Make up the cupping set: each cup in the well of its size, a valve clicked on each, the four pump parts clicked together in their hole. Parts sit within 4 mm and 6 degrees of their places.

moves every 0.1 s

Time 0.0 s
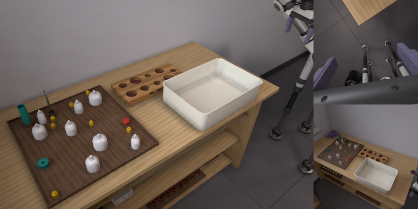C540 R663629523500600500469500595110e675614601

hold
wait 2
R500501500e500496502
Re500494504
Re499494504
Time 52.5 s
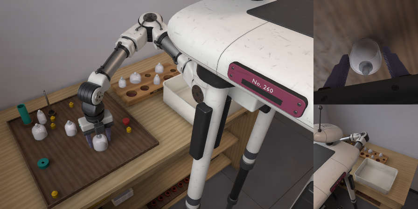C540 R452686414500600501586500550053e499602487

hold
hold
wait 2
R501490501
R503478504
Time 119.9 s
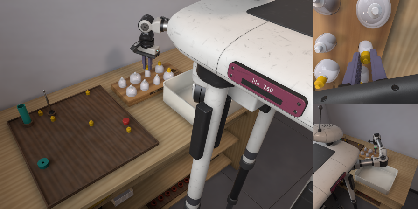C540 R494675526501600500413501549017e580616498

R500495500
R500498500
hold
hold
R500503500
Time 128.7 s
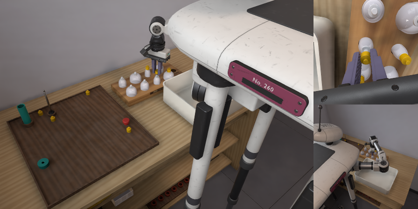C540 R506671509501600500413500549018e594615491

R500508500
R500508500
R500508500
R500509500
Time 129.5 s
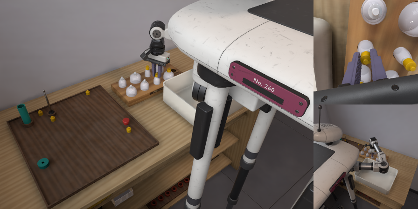C540 R506675509500600501413500549018e594618491

R500509500
R500505500
R500500500e499496500
R500496500
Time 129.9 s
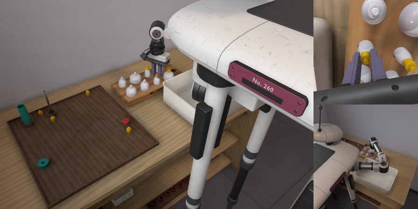C540 R506675509501600500413500549018e594617491

R500493500
hold
hold
hold
R500503500
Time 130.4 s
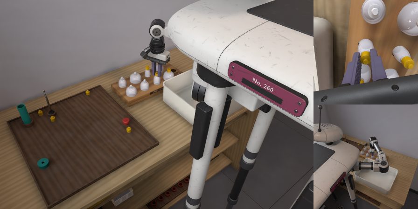C540 R506673509501600500413500549018e594616491

R500506500
R500505500
R500503500500500500510
R500501500500500500509
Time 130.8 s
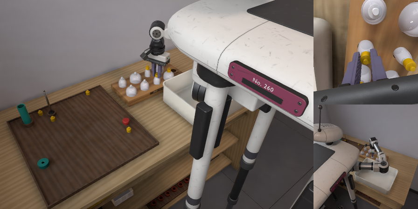C540 R506675509501600501413500549018e594617491

hold
hold
hold
hold
R500499500
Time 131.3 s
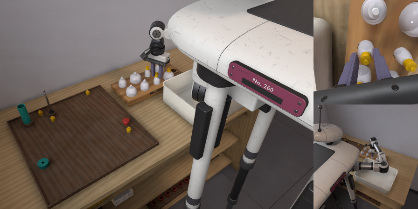C540 R506675509501600500413500549027e594617491

R500490500
R499480499500501500500
R497472499500507500500
R492469499500513500500e493479502
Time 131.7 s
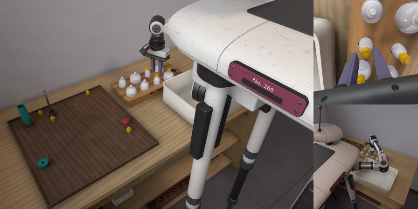C540 R506667509500600501415500553027e594614491

R484472497500516500500
R476477495500518500504
R470484495500518500500
R467489494499518500500
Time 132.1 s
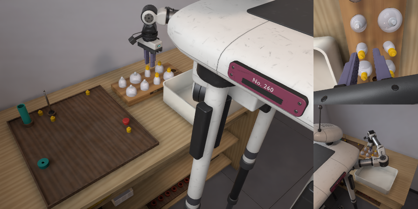C540 R496657508501600501432500573027e585606495

R465494494500518500500
R464498494500518500500e468489509
R465500494500518500500
R465501494500519500500
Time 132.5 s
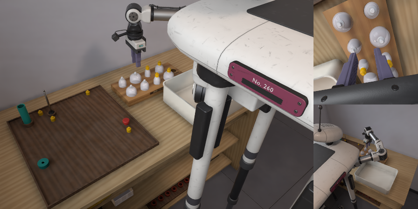C540 R481656505501600500454500589031e570602499

R465503494500519500500
R465505494500518501500
R465505494500518501500e467497503
R465506493500518500500
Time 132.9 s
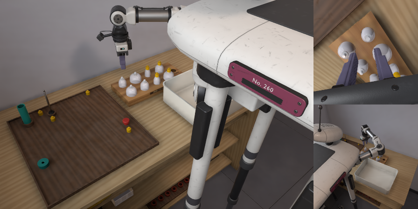C540 R465658502501600500481500598031e555601501

R466506493501518500500
R466508494501518500500
R466508495500518501500
R466510494500518501500e467501497
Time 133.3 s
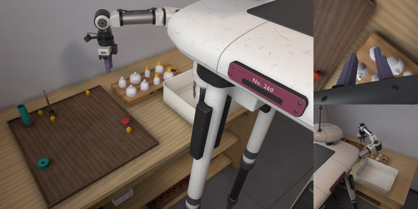C540 R450661500501600501509499600031e540602501

R467511494500518500500
R467512494500518500500
R468515494500518501500
R470518495500518501500
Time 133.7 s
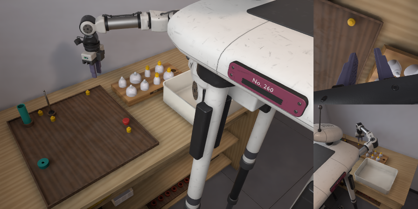C540 R436666497501600500536499593031e526604499

R472521496500518500500
R475524496501518500500e475510493
R480527496501518501500e480509494
R487528498500517501500
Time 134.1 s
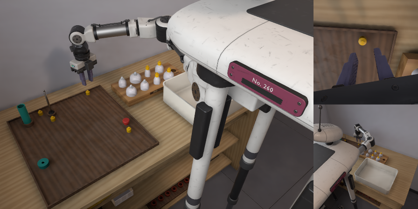C540 R425677495501600501560498580031e514609496

R493524499500512500500
R497516500500507500500
R500508499500503501500
hold
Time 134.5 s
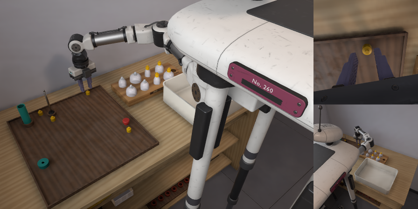C540 R423684495501600500570499572031e512613496

hold
hold
R500507502
R500514503
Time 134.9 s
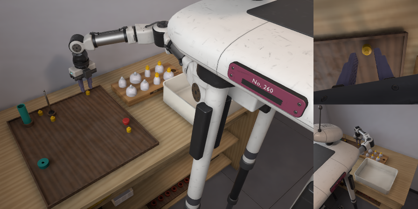C540 R424685495501600501570499572031e513614496

R500516502
R500513500
R500509500
R500505500
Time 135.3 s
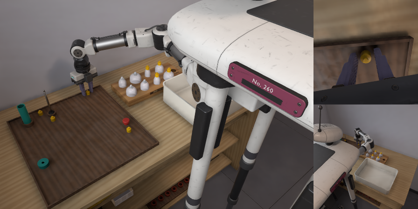C540 R424691496501600501570499572031e512617496

R500502500
hold
R500500500500500500478
hold
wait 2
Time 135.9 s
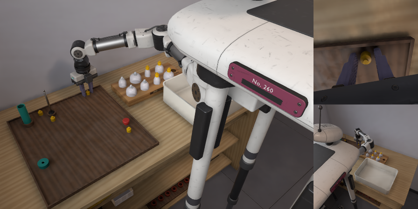C540 R424692496501600501570499572025e512618496

hold
hold
hold
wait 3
R502491501e501490500
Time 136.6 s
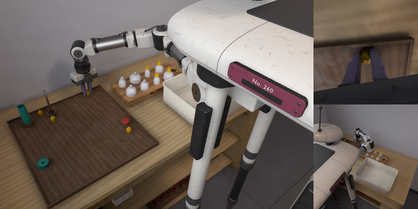C540 R424691496501600500570499572018e512618496

R507481503e506484502
R519473507e521484507
R532471510e532483510
R540472514e540481510
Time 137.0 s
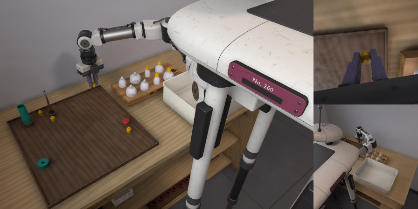C540 R434680499500600501570499572018e521610499

R545476516
R547478516
R547480516e545487504
R546480517e544484500
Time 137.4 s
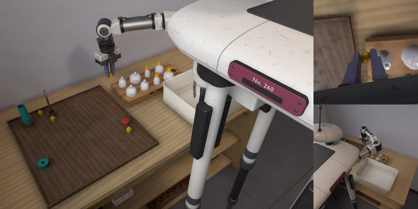C540 R454670506500600501570499572018e541604502

R547480517500501499500
R547481516
R546485516
R539497514e536496494
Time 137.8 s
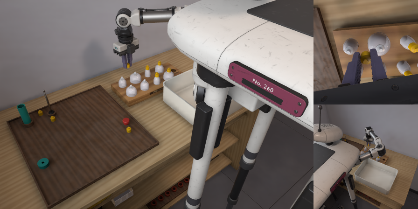C540 R474663513500600501570499571018e561600500

R529508511
R516513506
R505513502
R500508500
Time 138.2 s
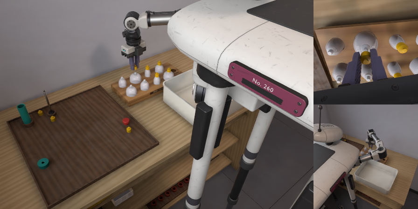C540 R480668515501600500570499571018e568601499

hold
R500500500
hold
R500501500
R500504500
R501508499
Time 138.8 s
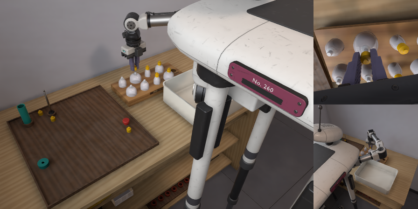C540 R480669515501600501570499571018e568602500

R500510499
R500509500
R500508501
R500508501
